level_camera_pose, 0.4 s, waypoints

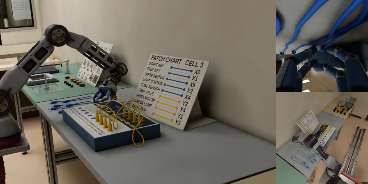R -224 482 1749, -39 55 -74, 88 -1 -47, 21, tips 18 -18 146, 18 19 146, -18 -13 127, -18 -19 147. Base. Camera 510, -1 23 97, 100 6 0
R444621687461555426588499453021t500500500i500500500m500500500r500500500 B500500500

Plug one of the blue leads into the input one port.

R444621687461555426588499453017t500504500i500498500m500521518r500504500 B500501500
